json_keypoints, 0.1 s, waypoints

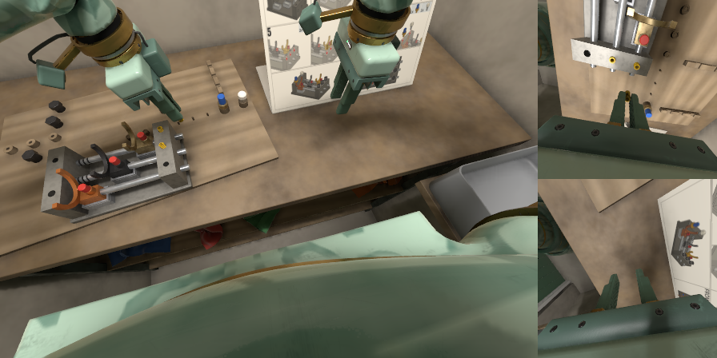R 415 -223 967, 0 1 -100, 99 -11 0, 30. L 470 91 966, 3 -15 -99, 100 8 2, 9. Base. Camera 166 -15 1252, 39 -10 -91, -25 -97 0
{"right": {"points": [414.8, -224.1, 1087.2, 390.2, -220.4, 967.2, 440.2, -225.9, 967.3]}, "left": {"points": [466.1, 109.2, 1084.9, 484.1, 92.2, 966.6, 455.2, 89.9, 966.1]}, "base": [0.0, 0.0, 0.000]}

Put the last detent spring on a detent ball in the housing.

{"right": {"points": [413.4, -225.4, 1087.4, 389.7, -220.6, 967.2, 440.3, -226.2, 967.8]}, "left": {"points": [404.3, 155.8, 1073.0, 417.0, 128.8, 956.4, 397.0, 127.4, 956.3]}, "base": [-0.1, 0.0, 0.000]}
